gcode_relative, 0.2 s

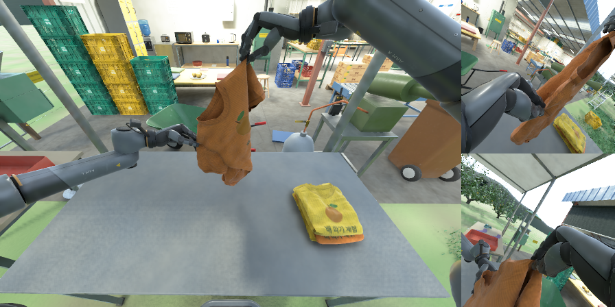R 610 -39 589, 15 62 -77, 38 68 62, 0, tips 15 38 124, 23 47 124, 6 50 126, -13 48 121. L 577 123 330, -27 -90 -33, -95 30 -3, 0, tips 14 -39 124, 24 -48 124, 6 -51 125, -13 -47 121. Base. Head 0 42. Camera 134 0 671, 74 0 -67, 0 -100 0

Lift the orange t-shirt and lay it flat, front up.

T1 G91 G1 X0.4 Y0.2 Z-0.5
